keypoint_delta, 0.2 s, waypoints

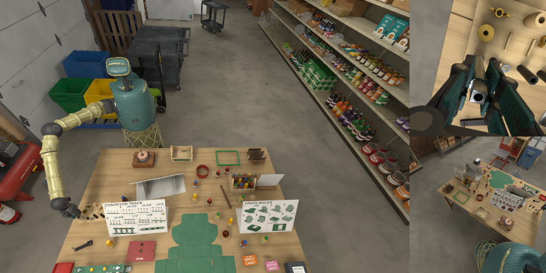R -857 1402 425, 0 100 1, 99 0 10, 18. Base. Camera 1518, 4 75 66, 100 -6 0

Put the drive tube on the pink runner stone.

R511422516509501500489501498 B500500501
